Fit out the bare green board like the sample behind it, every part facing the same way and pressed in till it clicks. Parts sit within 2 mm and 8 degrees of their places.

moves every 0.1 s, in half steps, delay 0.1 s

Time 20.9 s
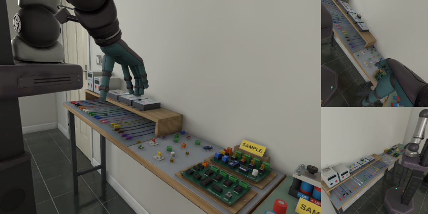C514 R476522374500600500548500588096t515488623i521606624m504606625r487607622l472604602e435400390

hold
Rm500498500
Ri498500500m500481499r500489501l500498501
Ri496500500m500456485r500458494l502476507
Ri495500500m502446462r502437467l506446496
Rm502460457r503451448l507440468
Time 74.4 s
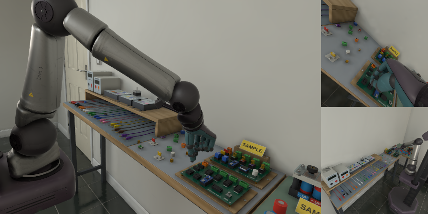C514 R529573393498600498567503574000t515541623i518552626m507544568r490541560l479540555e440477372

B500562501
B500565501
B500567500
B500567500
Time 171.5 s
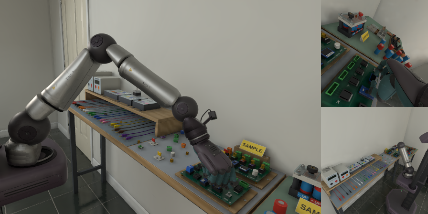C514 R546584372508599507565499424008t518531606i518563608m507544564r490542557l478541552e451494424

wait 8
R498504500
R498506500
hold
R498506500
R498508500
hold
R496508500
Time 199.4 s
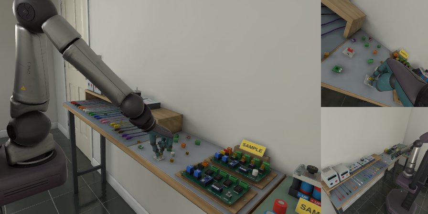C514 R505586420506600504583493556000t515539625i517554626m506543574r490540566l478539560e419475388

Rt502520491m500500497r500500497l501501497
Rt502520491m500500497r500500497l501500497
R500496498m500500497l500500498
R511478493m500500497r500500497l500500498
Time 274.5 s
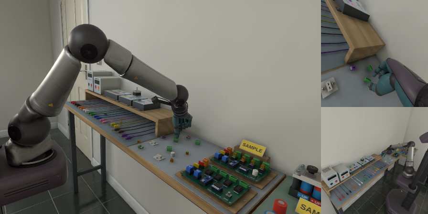C514 R525581459502600505532495595009t515530624i515564625m507543574r490540566l479539560e453492385

R490524501502498500500
R494524501
R496518500
R498514498
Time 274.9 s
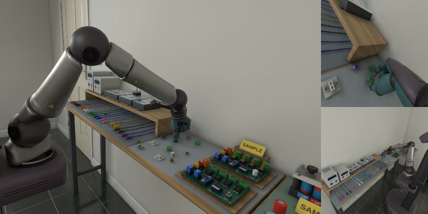C514 R524585459501600506531494595009t515530624i515564625m507543574r490540566l479539560e454494384

hold
hold
R498500500
Rt500505500i501495500
hold
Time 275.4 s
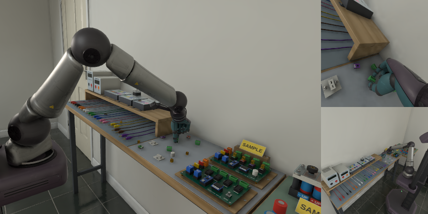C514 R524587459501600506531494595009t515530624i515564625m507543574r490540566l479539560e455495384

Rt500505500i501495500
Rt500505500i500495500
Rt500501500i500499500
Rt501511496i502489496m500500499r500500498l500501498
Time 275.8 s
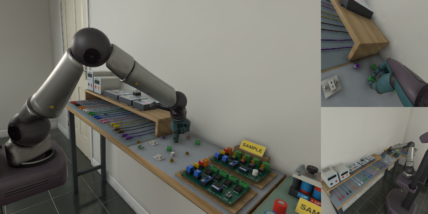C514 R524587459501600506531494595002t515534625i516560626m506543574r490540566l479539560e455495384

Rt502521491i504479491m500500497r500500497l500500497
Rt503527487i505474487r500500497l501500497
Rt503526488m500500497r500500497l501500497
Rt504526489i504474487m500500497r500500497
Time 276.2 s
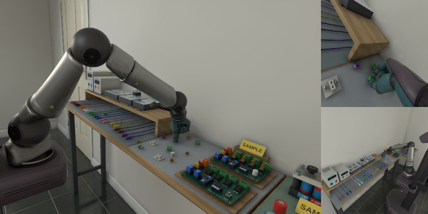C514 R524587459501600506531494595000t515536624i517558625m507543572r490540564l479539557e455495384

Ri505474488m500500497r500500497l500500498
Rm500500497r500500497l500500498
hold
Rm500500497r500501497l500501498
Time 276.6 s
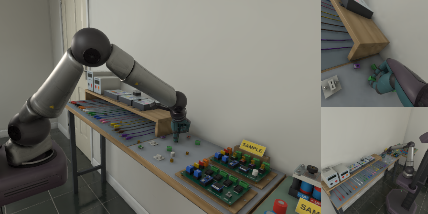C514 R524587459501600506531494595000t514536624i516558625m507544568r490540560l479539554e455495384

R501486492
R508464481500504500500m500500497l500501498
R519444454500512500500r499501499
R534434421500522500500
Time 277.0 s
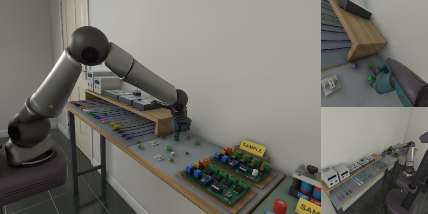C514 R525584457501600506532494595000t514536624i516558625m507544565r490541557l479540552e454494384

R547444392500530500500m500501498r500501499l500501499
R556464375500534500500
R557484367498536500500
R560494363498538500500t505526488r499501499
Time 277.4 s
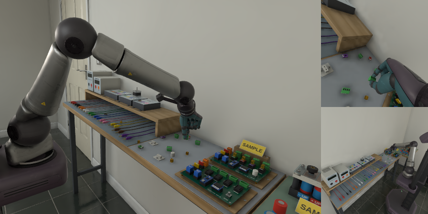C514 R533575439502600505548494587000t514536624i516558625m507545563r490542556l478541551e448490380

R560496363498538500500
R557498367500536500500
R552500376500534500500
R547502392500530500500
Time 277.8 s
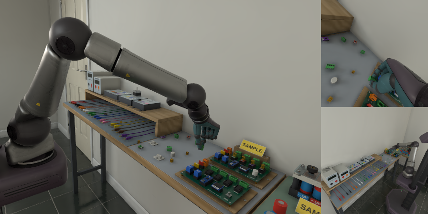C514 R544575415503600504567495574000t515537624i516558625m507545562r489543556l478542551e446491375

R537508411498524498500
R529516430498518498500
R519522454498512498500
R511524473500508500500
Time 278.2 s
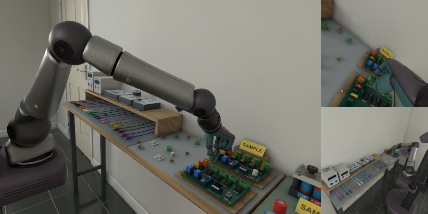C514 R551577400504600503576495564000t515537623i516558625m507545562r489543556l478542551e448493372

R503516488
hold
hold
hold
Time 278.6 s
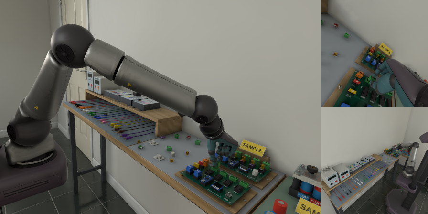C514 R552580397504600503578495562000t515537623i516558625m507545562r489543556l478542551e450495370

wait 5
Rt505526489
hold
hold
hold
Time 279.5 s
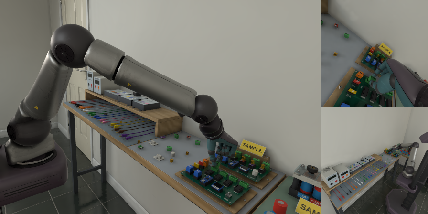C514 R552580397504600503578495562000t515536624i516558625m507545562r489543556l478542551e450495370

hold
R496498502
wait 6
R498500500500504496500
R496500500501508494500
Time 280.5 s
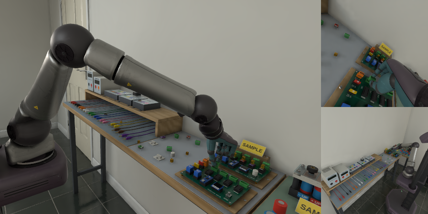C514 R552580397504600503578495562000t515536624i516558625m507545562r489543556l478542551e449495371

R496500500500508496500
R496502500
R498502500
R498504500
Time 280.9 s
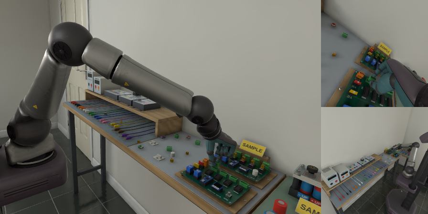C514 R552580397506600503580493559000t515536624i516558625m507545562r489543556l478542551e448494371

R498504500
R496504500
hold
hold
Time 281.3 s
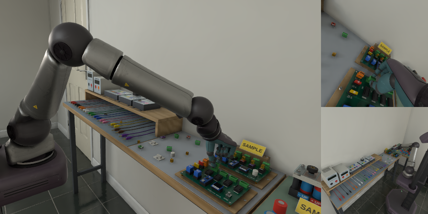C514 R552581397506600503580493559000t515536624i516558625m507545562r489543556l478542551e449494371

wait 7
R498504500
R498508500502500502500
hold
hold
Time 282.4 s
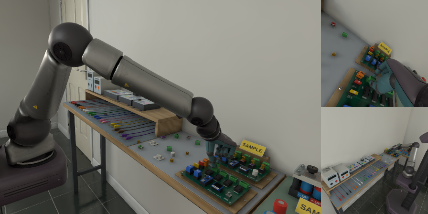C514 R552581397506600504580493559000t515536624i516558625m507545562r489543556l478542551e449494370

R496506502
R496508500
hold
hold
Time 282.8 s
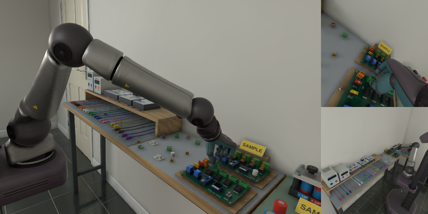C514 R552581397506600504581493559000t515536624i516558625m507545562r489543556l478542551e449495370

hold
R496510500
R496516500t505525490i505473487
R496522500
R496528500
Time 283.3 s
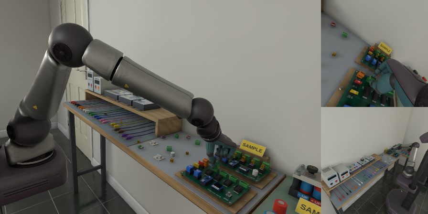C514 R552581397506600504581493559000t515537624i516558625m507545562r489543556l478542551e449495370

R494530499500498504500
hold
R494522499t503526488i505474487
hold
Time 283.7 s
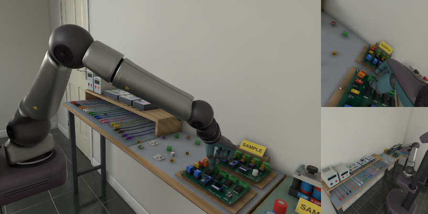C514 R552583397506600504580493559000t515537624i516558625m507545562r489543556l478542551e450495370

R494522499500500502500
hold
hold
R498510500
R498500502t503519493i504479492
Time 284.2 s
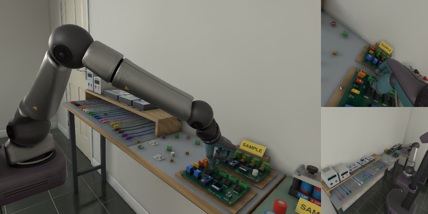C514 R552583397506600504580493559000t515537623i516559625m507545562r489543556l478542551e450495370

R500498502500500500500t501507498i501493498
Rt500499500i499501500
Rt499498500i497503500
Ri499502500
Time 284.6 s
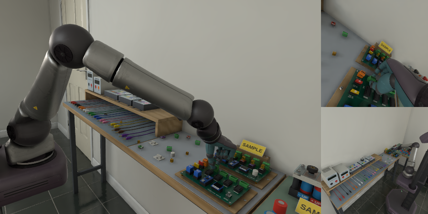C514 R552583397505600505581493559002t515535624i517560625m507545562r489543556l478542551e449495370

R498500500
hold
Rt500501499
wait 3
R495472508t500499500i499501500
R492450521
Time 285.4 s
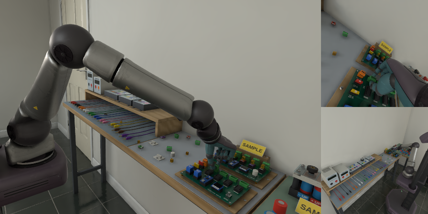C514 R552583397505600505580493559004t515534623i516561625m507545562r489543556l478542551e449495370

R482446561498498500500
R470462598t500499500m500500502r500499502l500499501
R461482629t500498501i500501500m500499505r500499504l500499504
R459492637500498500500t500497501i500502500m500499508r500498507l501498506
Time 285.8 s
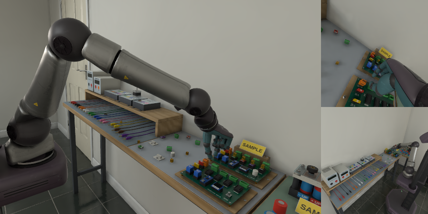C514 R549576406505600504580493560006t515533623i515562626m507545563r490542556l478541551e446491375

R458496641500496500500m499500505
R458498641m499500503r500500504
R458498643m500500502r500500502l500500502
R458500641500498500500m500500502r500500502
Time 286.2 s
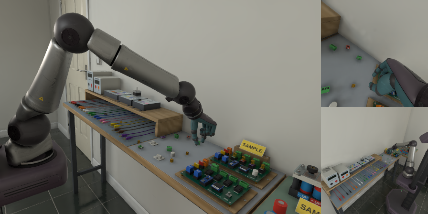C514 R543575431505600504579494561009t515530624i515564626m506544570r490540563l478539557e444486387

R459498637500498500500m500500502r500500502l500500502
R459502627m500500502
R455508610500498500500m500500502r500500501l501500501
R453516590m500500502
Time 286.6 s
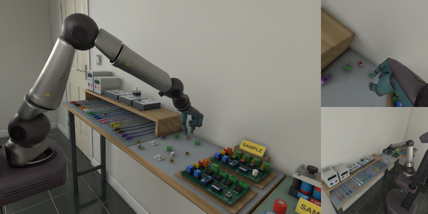C514 R536575455505600504578494562009t515530624i515564626m506543572r490541565l478539559e443484400

R455522566
R463524549
R475522530
R485518515
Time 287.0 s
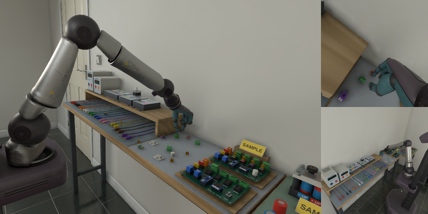C514 R528578469505600504578494562009t515530624i515564626m506543574r490540566l479539559e441483408

R494510503
hold
hold
hold
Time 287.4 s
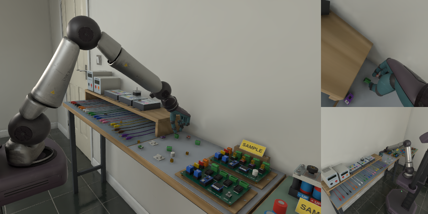C514 R526581471505600504578494562009t515530624i515564626m506543574r490540566l479539559e441484410

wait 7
R500500498
hold
hold
hold
hold
hold
hold
R494508501
R491518505
R491526505
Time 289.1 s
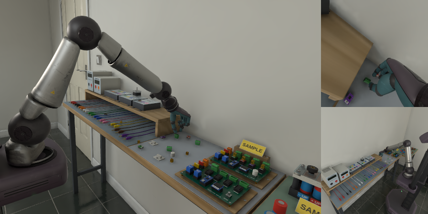C514 R527581471505600504578494562009t515530624i515564626m506543574r490540566l479539559e441484410

R496524504
R498518502
R498512500
hold
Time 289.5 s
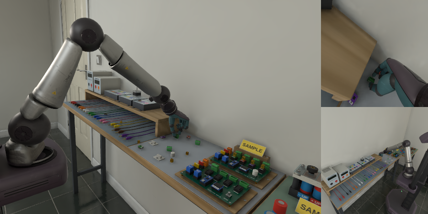C514 R526586472505600504578494562009t515530624i515564626m506543574r490540566l479539559e443485411

R498502498500498500500
hold
Rt500504500i500495500
hold
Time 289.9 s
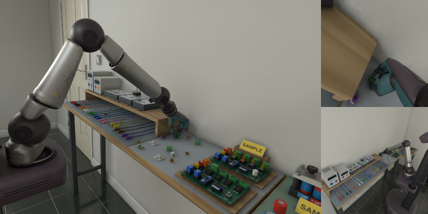C514 R525587472505600504578494563009t515530624i515564626m506543574r490540566l479539559e444485410

Rt500504500i500494500
Rt501504500i501494500
Rt501500500i500498499
Rt501509497i502489496m500500499r500500499l500500499
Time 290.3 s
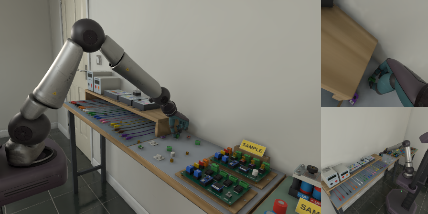C514 R526587472505600504578494563003t515534624i516559626m506543574r490540566l479539559e444485410

Rt502520492i504480491m500500497r500500497l500500497
Rt503528488i505474488l501500497
Rm500500497r500500497
Ri503474487m500500497r500500497l501501498
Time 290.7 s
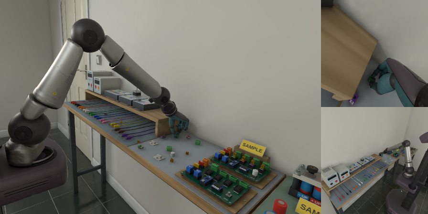C514 R526587472505600504578494563000t514536623i518557625m506543571r490540563l479539557e444485410

Rm500500497l501501498
Rm500500497r500500497l500500498
Rt505526489m500500497l500500498
Rt506526489m500500497r500501497l500500498
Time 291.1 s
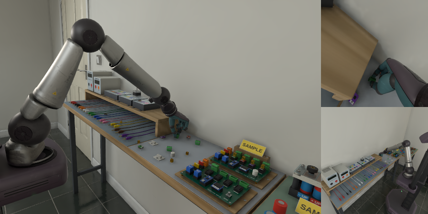C514 R525587472505600504578494563000t513536623i516557625m506544568r490540560l479540554e444485410

R503486492
R508464477m500500497r500501498l500501498
R519438450
R530424415
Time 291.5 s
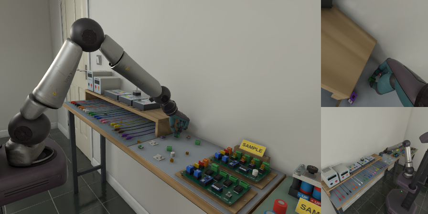C514 R526585470505600504578494563000t514536624i516557625m507544565r490541557l479540552e443485409

R544430384m500501499r500501499l500501499
R551454364
R556476357
R557492353500500502500
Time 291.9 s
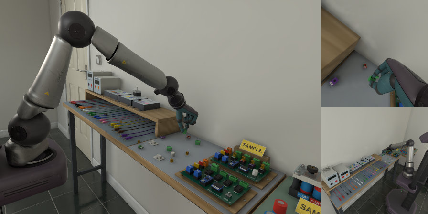C514 R533573453505600503578494563000t514535624i516557625m507545563r490542556l478542551e440483398

R559496351
R557498349
R557498351
R554498355
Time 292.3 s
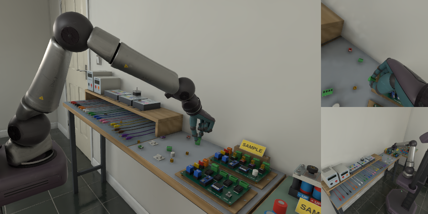C514 R543572427504600503578495563000t514536624i516557625m507545563r490542556l478542551e444486385

R551502364
R546510378
R538520399498500500500
R528528422
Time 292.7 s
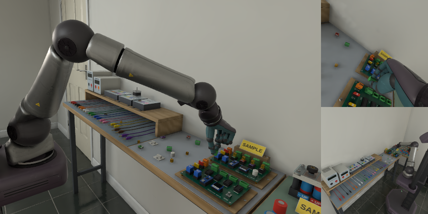C514 R553573402504600504578495563000t514536624i516557625m507545563r490542556l478542551e449493374

R517532449
R509528471
R503518488
hold
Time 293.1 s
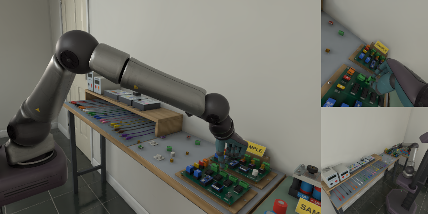C514 R557578391504600503578495563000t514536624i516557625m507545563r490542556l478542551e453498369

hold
hold
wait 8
R496498502
hold
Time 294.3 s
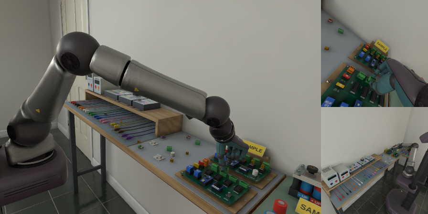C514 R558579391504600503578495563000t514536624i516557625m507545563r490542556l478542551e453499369

hold
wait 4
R498498500500504498500
R498498500500510498500t506526489i505475488r499501500
R496500500500512496500
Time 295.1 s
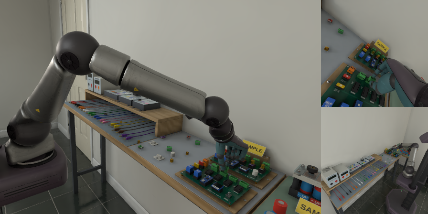C514 R557579391504600503578495562000t515536624i516557625m507545563r490542556l478542551e453499369

R496500502498512496500
hold
R498500502
R498502500500502500500
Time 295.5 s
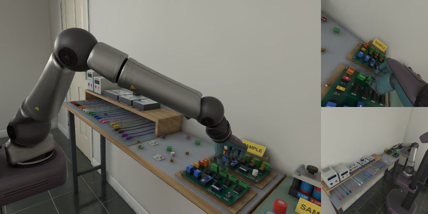C514 R557580391506600502582494557000t517535624i516557625m507545563r489543556l478542550e452497370

R498504500
R498504500
R498504500
hold
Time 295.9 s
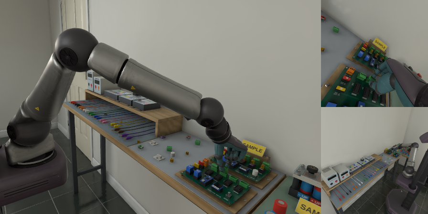C514 R558580391506600502582494556000t517535624i516557625m507545563r489543556l478542550e452497370

hold
hold
hold
Rt502526489i505474488
hold
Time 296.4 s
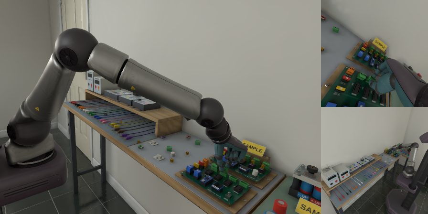C514 R558581391506600502582494556000t517536624i516557625m507545563r489543556l478542550e452497370

hold
hold
hold
R496498500
R496494500
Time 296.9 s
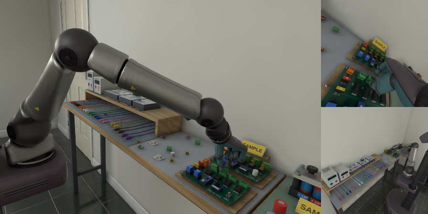C514 R558581391506600502582494556000t516536624i516557625m507545563r489543556l478542550e452497370

hold
hold
R498496500498496500500
R498498500496490500500
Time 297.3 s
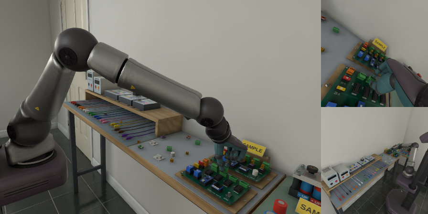C514 R557580391506600502582494557000t516536624i516557625m507545563r489543556l478542550e452497370

R498498502494486497500
R498498500494486497500
hold
R498498500
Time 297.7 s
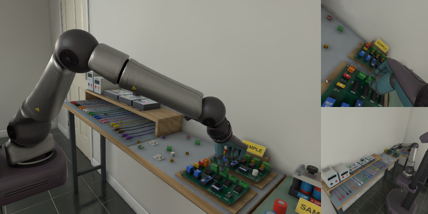C514 R557580391507600499578495563000t516536624i516557625m507545563r489543556l478542550e452498370

R498500502
R498504502
R496506502
R496508500
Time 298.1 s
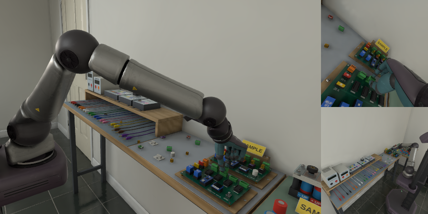C514 R558580391507600499577495563000t516536624i516557625m507545563r489543556l478542550e453498370

Rt501525489i505473487
R498508500
hold
hold
